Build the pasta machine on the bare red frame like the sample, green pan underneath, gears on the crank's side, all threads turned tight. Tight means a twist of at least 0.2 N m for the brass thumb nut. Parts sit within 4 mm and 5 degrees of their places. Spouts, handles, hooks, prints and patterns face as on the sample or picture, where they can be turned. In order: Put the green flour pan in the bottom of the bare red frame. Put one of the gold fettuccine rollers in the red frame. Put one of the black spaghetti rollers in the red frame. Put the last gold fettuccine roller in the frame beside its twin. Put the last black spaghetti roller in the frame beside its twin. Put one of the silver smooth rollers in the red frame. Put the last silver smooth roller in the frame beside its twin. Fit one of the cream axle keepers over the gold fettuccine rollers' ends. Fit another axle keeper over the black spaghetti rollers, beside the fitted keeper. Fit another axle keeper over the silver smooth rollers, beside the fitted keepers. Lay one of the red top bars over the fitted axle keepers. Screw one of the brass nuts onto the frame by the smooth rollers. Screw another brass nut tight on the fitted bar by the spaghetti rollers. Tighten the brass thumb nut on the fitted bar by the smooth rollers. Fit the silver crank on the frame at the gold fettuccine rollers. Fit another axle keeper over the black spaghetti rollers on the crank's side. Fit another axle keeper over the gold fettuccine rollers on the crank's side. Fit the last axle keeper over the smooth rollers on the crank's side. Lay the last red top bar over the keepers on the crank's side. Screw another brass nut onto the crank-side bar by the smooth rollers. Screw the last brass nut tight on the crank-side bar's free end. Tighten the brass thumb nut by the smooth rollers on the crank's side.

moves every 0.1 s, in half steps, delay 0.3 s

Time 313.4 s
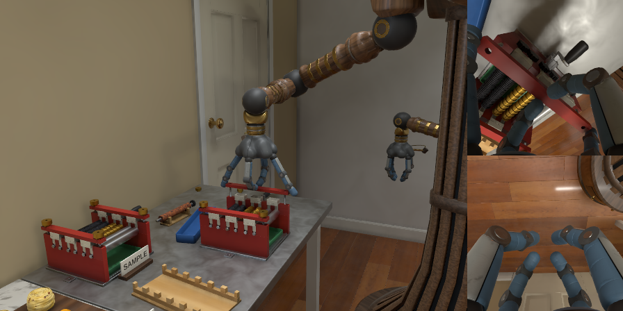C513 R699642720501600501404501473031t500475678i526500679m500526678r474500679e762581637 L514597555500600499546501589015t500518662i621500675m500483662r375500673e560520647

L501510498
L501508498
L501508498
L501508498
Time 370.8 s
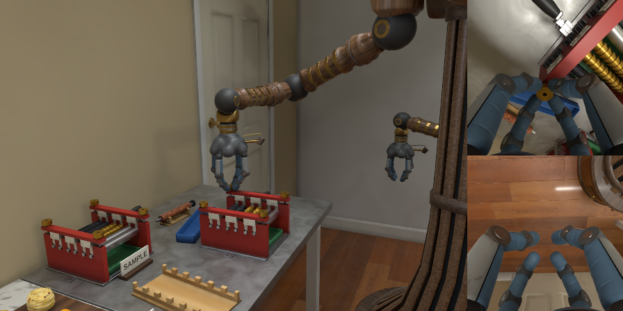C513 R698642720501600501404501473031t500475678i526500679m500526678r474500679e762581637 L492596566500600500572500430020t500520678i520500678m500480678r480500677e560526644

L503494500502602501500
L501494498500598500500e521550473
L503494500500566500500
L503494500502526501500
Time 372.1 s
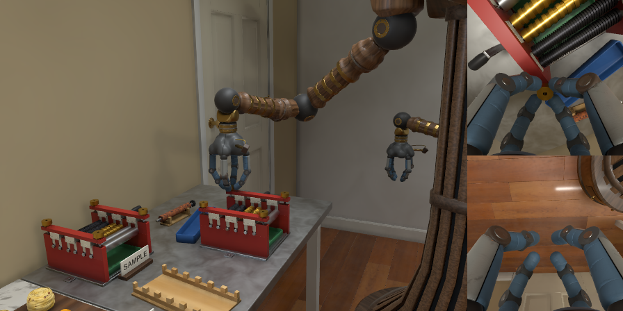C513 R699642720501600501404501473031t500475678i526500679m500526678r474500679e762580637 L492596566500600500482500402023t500521679i522501679m501478678r479500678e566540637

L501498498500398500500t500506500i505499500m499495501r494500501e481446524
L502500497498400499500i504499501
L503498500500402500500t500502500m499497501e484450518
L503498500500402500500
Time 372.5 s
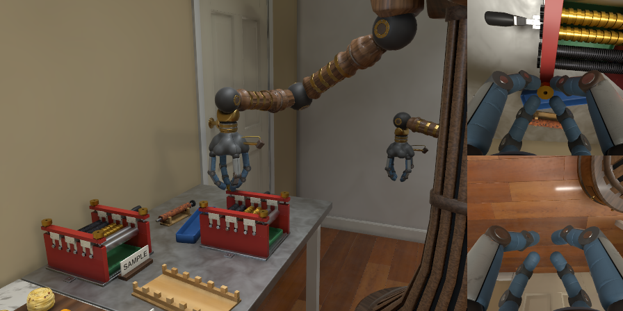C513 R699642720501600501404501473031t500475678i526500679m500526678r474500679e762580637 L492596566499600500556501417032t500526678i526501678m501475678r474500678e561528643

L503498500501402498500e483454512
L501498498500402500500e481450511
L501498498500402500500
L501498498500404500500
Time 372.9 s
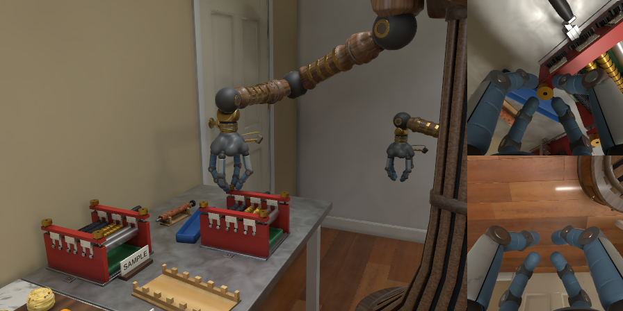C513 R699642720501600501404501473031t500475678i526500679m500526678r474500679e762580637 L492596566500600501598500478036t500528678i528500679m500472679r472500678e557518646

L501498498500404500500e485456506
L501498498500402500500
L501496498500402500500
L501498498500402500500e487464500
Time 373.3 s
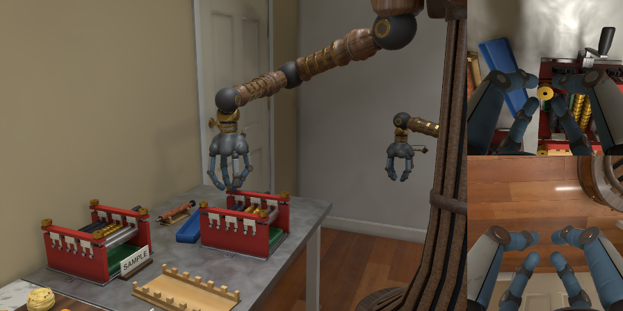C513 R699642720501600501404501473031t500475678i526500679m500526678r474500679e762580637 L492596566499600500586500550037t500528678i528500679m500472679r472500678e553508648

L502498501500402500500
L503498500500404500500e489462501
L501498498500406500500
L501498498502406501500
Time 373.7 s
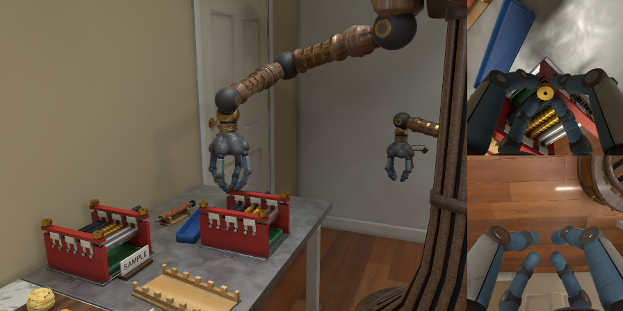C513 R698642720501600501404501473031t500475678i526500679m500526678r474500679e762580637 L492596566500600500528500596037t500528678i528500679m500472679r472500678e550499648

L501498498500406500500e488470496
L503498500500406500500
L503498500500406500500
L501498498500408500500e489472494
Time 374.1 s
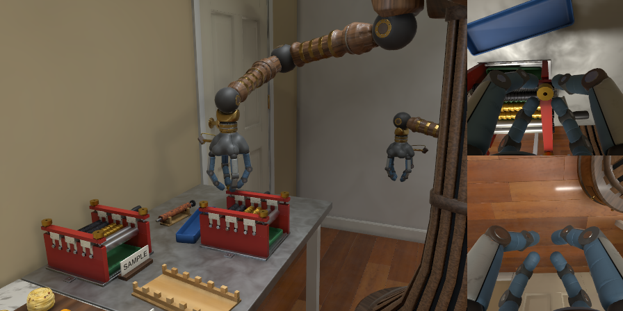C513 R699642720501600501404501473031t500475678i526500679m500526678r474500679e762580637 L492596566500600500457500590037t500528678i528500679m500472679r472500678e547492647

L501498498500408500500
L501496498500406500500
L503498500500406500500e492474497
L503498500500406500500
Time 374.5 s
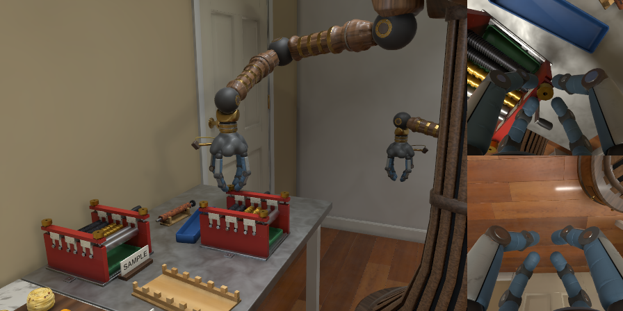C513 R698642720501600501404501473031t500475678i526500679m500526678r474500679e762580637 L492596566500600500405500531037t500528678i528500679m500472679r472500678e545486646

L503498500500406500500e494478495
L500498500500408500500
L500498500500408500500e494478495
L501498498500432500500
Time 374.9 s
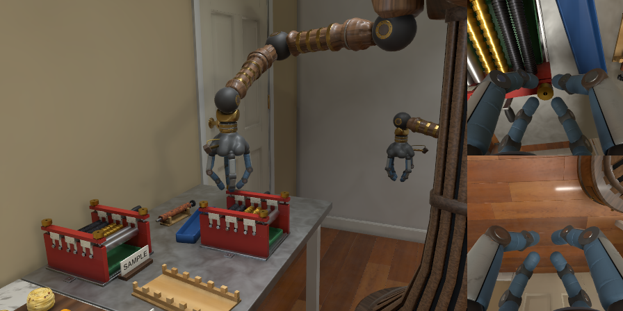C513 R699642720501600501404501473031t500475678i526500679m500526678r474500679e762581637 L492596566500600500405500468037t500528678i528500679m500472679r472500678e543481644

L503496500500470500500
L503498500
hold
Lm500501500
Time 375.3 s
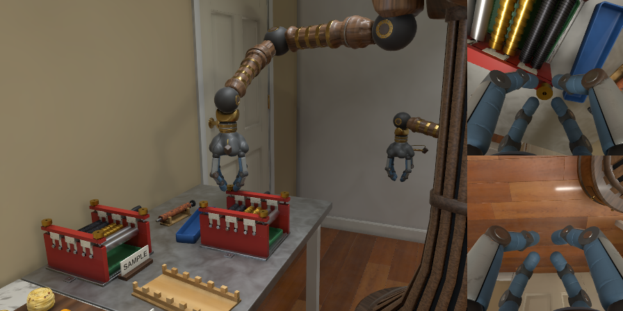C513 R699642720501600501404501473031t500475678i526500679m500526678r474500679e762581637 L492596566500600500431500427037t500528678i528500679m500472679r472500678e542477643

Lt500495500i494500500m500506500r505500500
L502500497t500489500i488500500m500512500r511500500
Lt500489500i488500500m500512500r511500500
Lt500495500i494500499m500506499
L501498498502524501500t500498498i495500497m500506497r504500498
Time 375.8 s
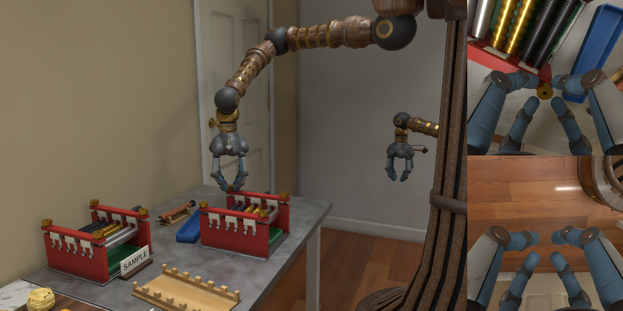C513 R698642720501600501404501473031t500475678i526500679m500526678r474500679e762581637 L492596566500600500431500428027t500523679i523500679m500477679r476500679e542478643

L500500500502564501500t500493496i488500493m500513493r510500494
L500500500500588500500t500489493i482501489m501519489r516500490e506520505
L501498498500594500500t500488493i481501489m501520489r517499490
L501498498500594500500e508520506
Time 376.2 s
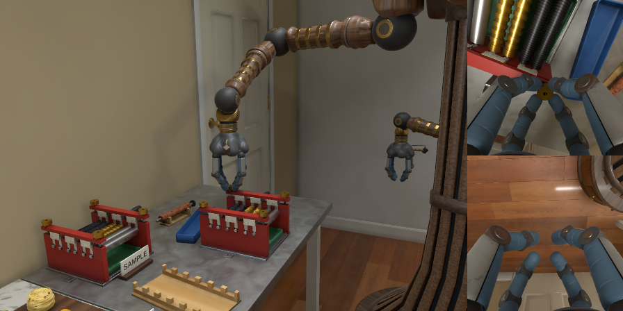C513 R699642720501600501404501473031t500475678i526500679m500526678r474500679e762581637 L492596566500600501416500445021t500520679i520500680m499480680r479500679e542480644

L501498498499594502500m502519489
L501496498500594503500t500489494e511520509
L501496498502592501500i482502490r517498490
L501498498500592500500e509526505
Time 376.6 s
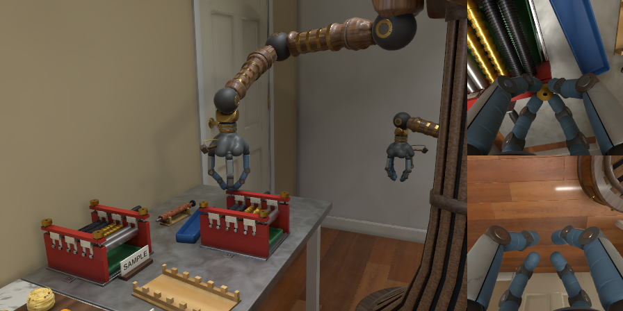C513 R698642720501600501404501473031t500475678i526500679m500526678r474500679e762580637 L492596566500600500401500514019t500519678i519499679m499480679r480501679e544484645

L501496498500594500500
L501496498500594500500e511524506
L501498498502594501500
L501496498502594501500
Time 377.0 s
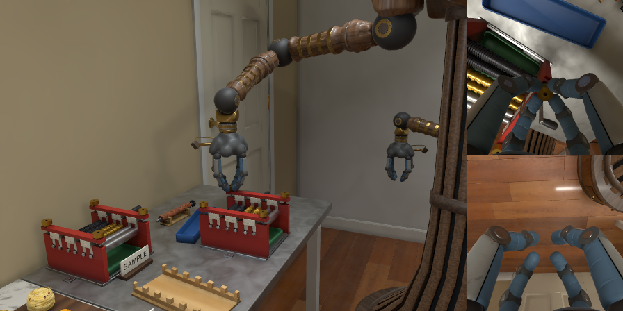C513 R699642720501600501404501473031t500475678i526500679m500526678r474500679e762580637 L492596566500600500435500576019t500519678i519500679m499480679r480501679e546490646

L501496498499594502500e513528506
L501496498499594502500
L501496498500596500500i482502490m503518489r517497490
L501496498500598500500e513534500
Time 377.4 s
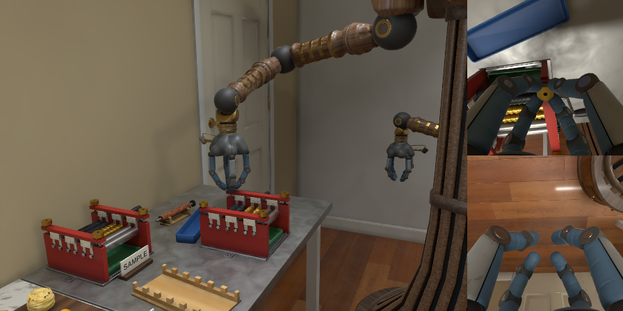C513 R699642720501600501404501473031t500475678i526500679m500526678r474500679e762580637 L492596566500600500502500600019t500520678i519500679m499481679r480501679e549496647

L501496498502598501500
L501496498502598501500e511532499
L501496498500598500500
L501496498500598500500
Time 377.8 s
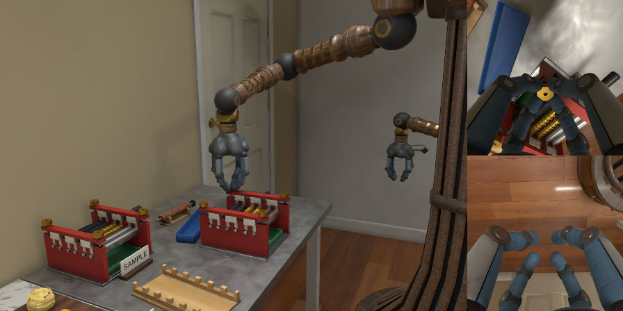C513 R698642720501600501404501473031t500475678i526500679m500526678r474500679e762580637 L492596566500600500569500572019t500520678i519500679m499481679r480500678e552504647

L501496498500598500500e517542495
L501496498500598500500
L501496498502598501500e517538495
L501496498500598503500
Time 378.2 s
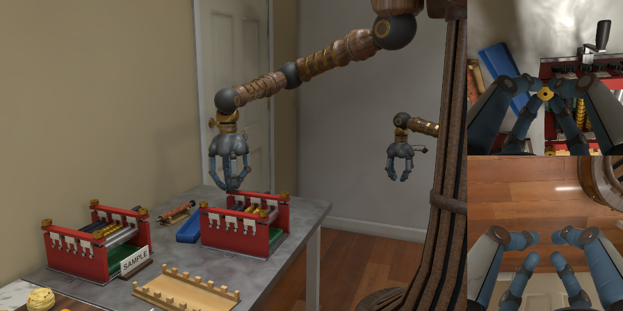C513 R699642720501600501404501473031t500475678i526500679m500526678r474500679e762580637 L492596566500600500600500505019t500520678i519500679m500481679r480500678e555513647

L501496498499598502500e519544489
L501496498500598500500
L501496498500598500500e518548484
L501496498502600501500
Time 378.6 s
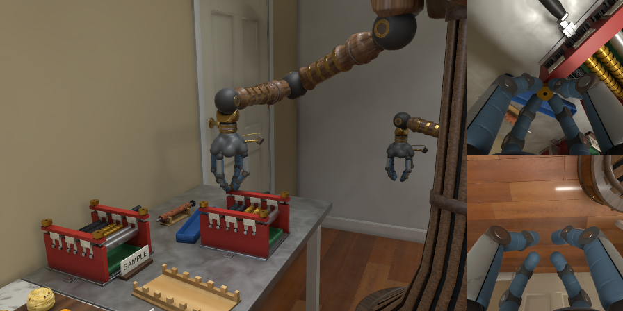C513 R699642720501600501404501473031t500475678i526500679m500526678r474500679e762580637 L492596566500600500576500435019t500520678i519501679m500481679r480500678e559523645

L501496498502602501500m502518490r516497491e520550478
L501496498500604503500
L501496498500584503500e516542480
L501496498500542500500
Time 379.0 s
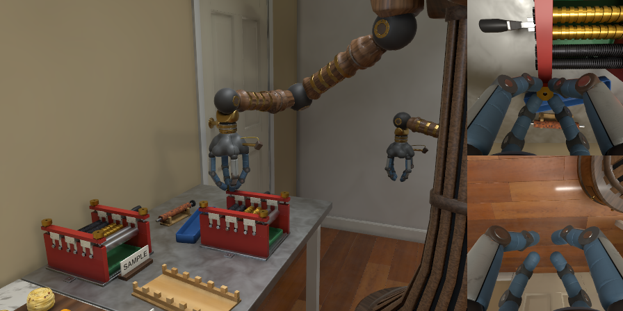C513 R698642720501600501404501473031t500475678i526500679m500526678r474500679e762580637 L492596566501600500510500400019t500520678i519501679m500480679r480500678e563534640

hold
hold
L501496498502500501500t500491495i485501491m501515492r512498493
L501496498502494501500t500496498i494500497m500506497r505499497
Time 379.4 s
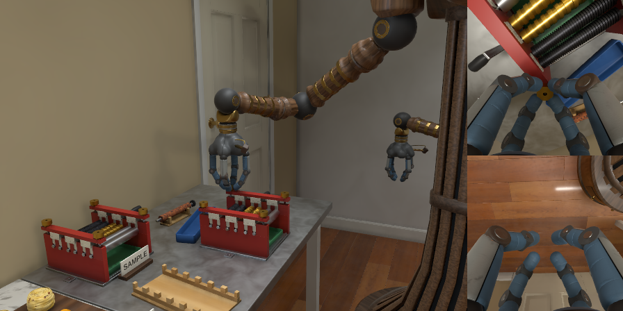C513 R699642720501600501404501473031t500475678i526500679m500526678r474500679e762581637 L492596566500600500471500404019t500520678i520501679m500480679r480500678e566540637

L501496498500458500500t500501500i501500500m500499500r499500500
L501496498500418500500t500501500i501500500m500499500r499500500e485454526
L501496498500402500500t500502500i501500500m500499500r498500500
L503498500500398500500t500502499i501500499m499498499e482444526
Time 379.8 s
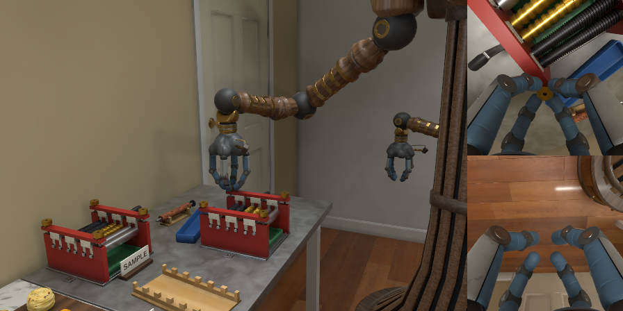C513 R699642720501600501404501473031t500475678i526500679m500526678r474500679e762581637 L492596566500600500484500401022t500520678i521501679m501479679r479499678e565539638

L503498500500398500500t500505500i505499499m499495499r495501500
L501498498500400500500t500507500i507499499m499493499r494501500e482448519
L501498498498400499500t500505500i506499500m500495500
L500498500498400499500t500502500i503499500e483450515
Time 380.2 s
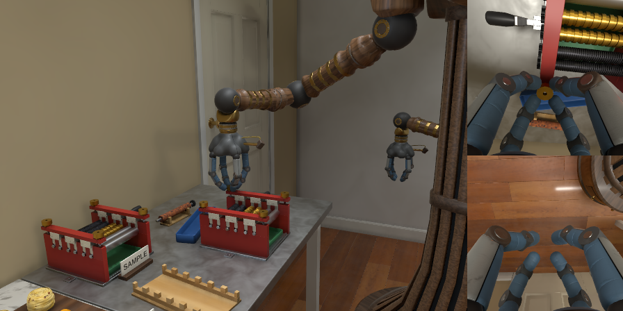C513 R699642720501600501404501473031t500475678i526500679m500526678r474500679e762580637 L492596566500600501565501424030t500525678i525501679m500475679r476500678e560526643

L501498498500402500500
L503498500500404500500i499500500
L503498500500404500500e485454509
L501498498500404500500
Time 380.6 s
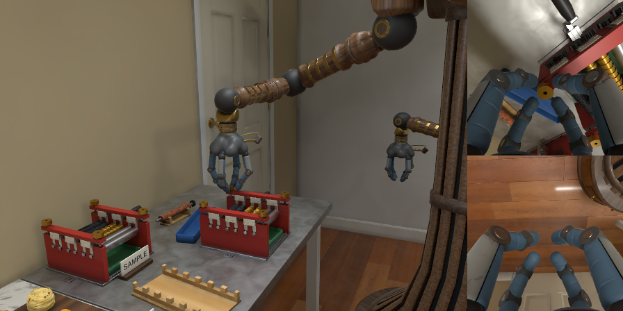C513 R699642720501600501404501473031t500475678i526500679m500526678r474500679e762581637 L492596566500600500598500481037t500529678i529500679m500472679r472500678e556516646

L501498498501404498500
L501498498501404498500e486464502
L501498498500404500500
L502498497500404500500e488460503
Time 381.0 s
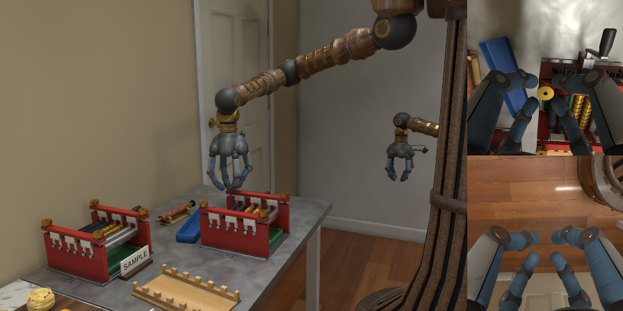C513 R699642720501600501404501473031t500475678i526500679m500526678r474500679e762580637 L492596566500600501580500560037t500529679i528500679m500472679r472500679e553507647

L503498500500404500500
L502496501500404500500
L503498500500406500500e492466501
L501498498500406500500
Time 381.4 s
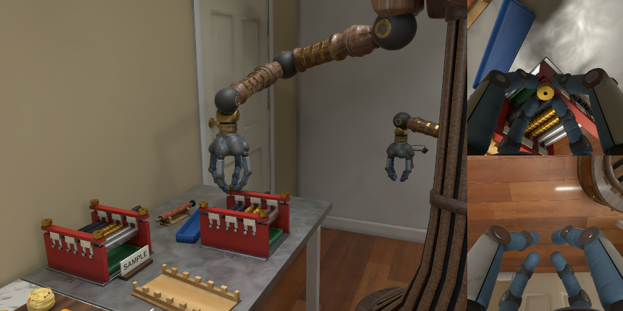C513 R699642720501600501404501473031t500475678i526500679m500526678r474500679e762581637 L492596566500600501528499596037t500529679i528500679m500472679r472500679e549498647

L501498498500404500500
L501498498500404500500e491470498
L501498498500404500500
L501498498501404498500e489474494
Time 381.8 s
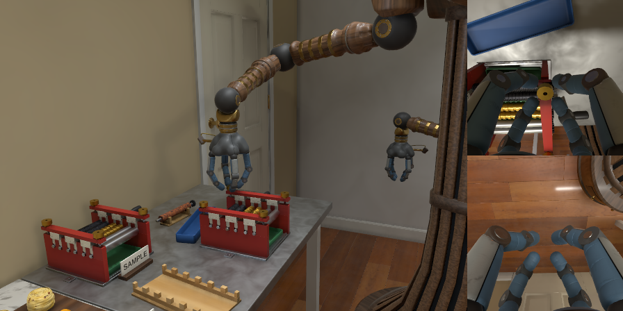C513 R699642720501600501404501473031t500475678i526500679m500526678r474500679e762580637 L492596566500600500456500590037t500529679i528500679m500472679r472500679e547492647

L503498500500404500500
L501498498500404500500e494474498
L503498500500404500500
L500496500500404500500e491474493
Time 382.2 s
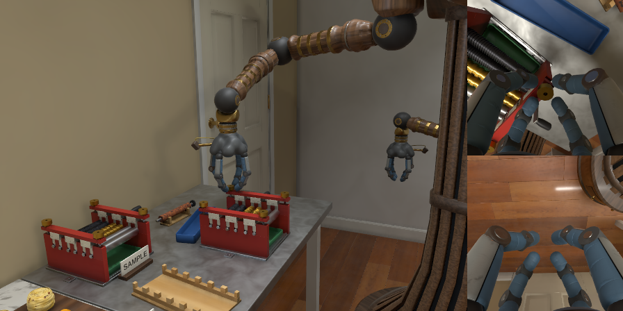C513 R698642720501600501404501473031t500475678i526500679m500526678r474500679e762580637 L492596566500600500407500536037t500529679i528500679m500472679r472500679e545486645

L503498500500404500500
L503498500500404500500
L501498498501410498500e494482495
L501498498500442500500
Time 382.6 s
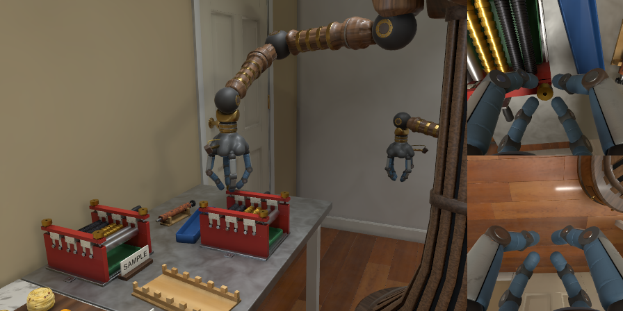C513 R698642720501600501404501473031t500475678i526500679m500526678r474500679e762580637 L492596566500600500407500464037t500529679i528500679m500472679r472500679e543480644

L501498498500480500500
hold
hold
L503498500500500500500
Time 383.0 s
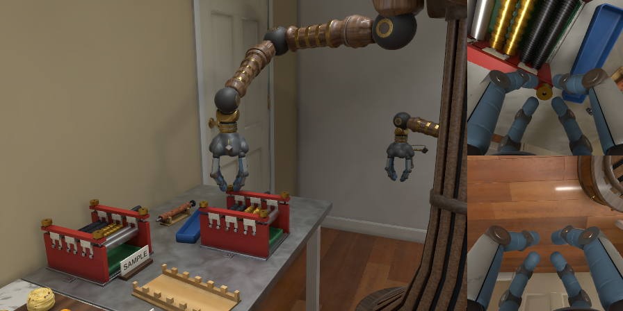C513 R698642720501600501404501473031t500475678i526500679m500526678r474500679e762580637 L492596566500600500432500427037t500529679i528500679m500472679r472500679e542478643

hold
Lt500496500i495500500m500505500r504500500
Lt500490500i489500500m500510500r510500500
L503498500498500499500t500489500i488500500m500512500r511500500
Lt500494500i498500499m500506500r506500500
L502498501500518500500t500496497i492500495m500508495r507500496
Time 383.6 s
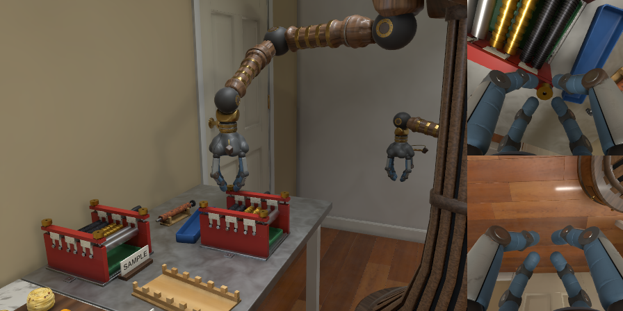C513 R699642720501600501404501473031t500475678i526500679m500526678r474500679e762580637 L492596566500600500432500427033t500526679i526500679m500474679r473500679e542478643

L503500500502556501500t500489492i481500488m500518488r518500488e502506501
L501500498500584500500t500488492i479500488m500519488r519499488
L501496498500592500500t500486492i478500487m500521487r520499487e508520506
L501496498500594500500t500484490i475500484m501524484r524499484
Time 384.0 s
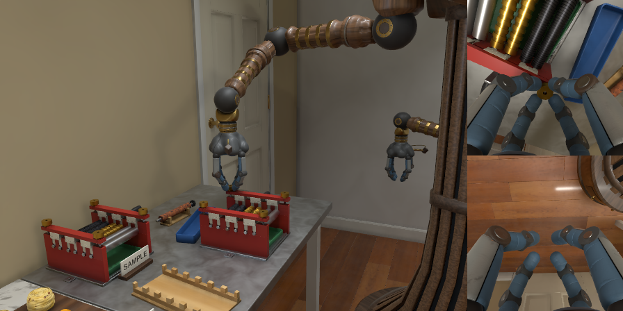C513 R699642720501600501404501473031t500475678i526500679m500526678r474500679e762580637 L492596566500600500424500436021t500520679i520500679m500480679r480501679e542479643

L501496498500594500500i474501483m501526483r525499483e509522507
L503496500502594501500t500484490r525499484
L503496500502592501500i474501484e509518507
L503496500500592500500
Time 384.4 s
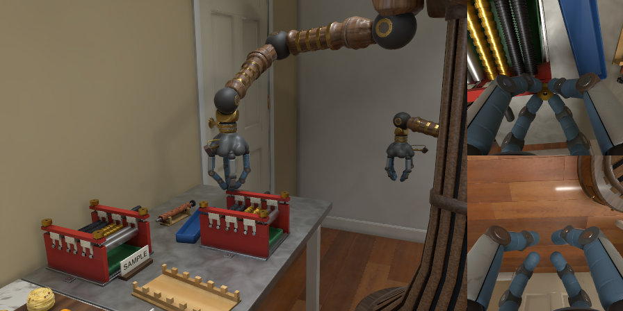C513 R698642720501600501404501473031t500475678i526500679m500526678r474500679e762580637 L492596566501600500400501501019t500519677i519500678m500481678r481501677e544484645

L503496500500594500500e509524505
L503494500500594500500
L503496500500594500500e511522506
L503496500500596500500
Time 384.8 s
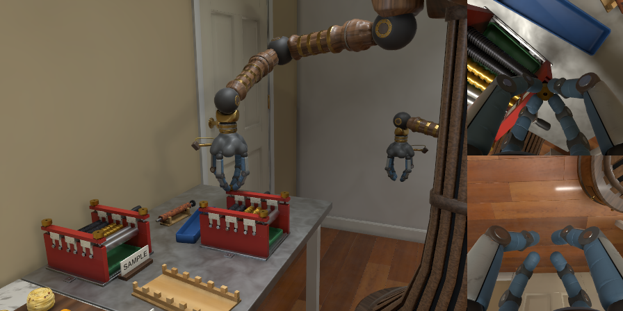C513 R698642720501600501404501473031t500475678i526500679m500526678r474500679e762580637 L492596566500600499425501566019t500519677i519500678m500481678r481501677e546489646

L503494500501596498500i475502484m503525484r525497484
L503494500501596498500e509526502
L503496500502598501500i476503485r524496485
L503494500502598501500t500489494i483504491m504518490r517496490
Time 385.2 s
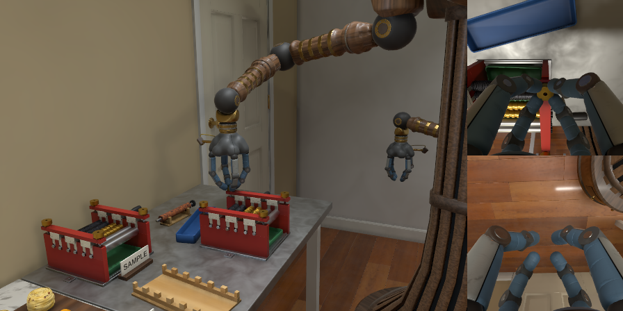C513 R698642720501600501404501473031t500475678i526500679m500526678r474500679e762580637 L492596566500600499488501599019t500519677i519499678m498481678r480502677e549495647

L503494500500598500500t500488493i482505490m505519489r519495489e513534500
L504496498500600500500t500485492i478506487m507523486r523494486
L504496498500600500500t500483490i475507484m508526483r526493483e514532501
L502494497500590500500m509526483r526492484
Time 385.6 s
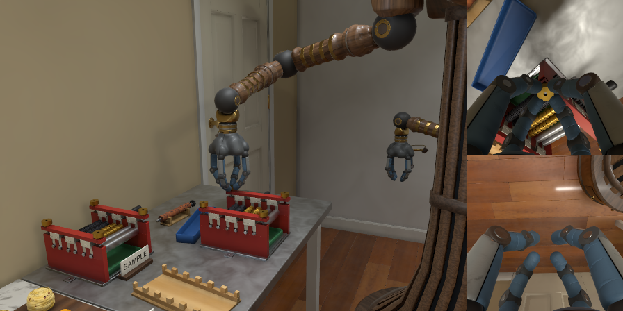C513 R698642720501600501404501473031t500475678i526500679m500526678r474500679e762580637 L492596566500600500559500581019t500519677i518498678m497481678r480503678e552502648

L502496497500554500500i476510485m510526483r526491484
Li477511485m512526483r526489484
L502496497500504500500i476513485m513526483r526488484
Li476514485m514526483r525487484
